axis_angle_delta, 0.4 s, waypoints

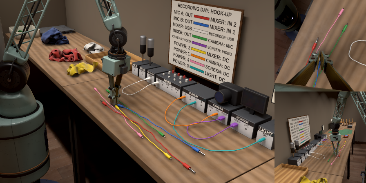R 494 -45 27, -5 9 -99, 86 50 0, 5. Base. Camera 106 -1404 686, 33 86 -40, 94 -35 1

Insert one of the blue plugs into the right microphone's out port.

position: -0.1 2.7 0.0; rotation: -0.02 0.01 -1.00 8.9; gripper: 0.0
base: 0.0 0.0 0.0
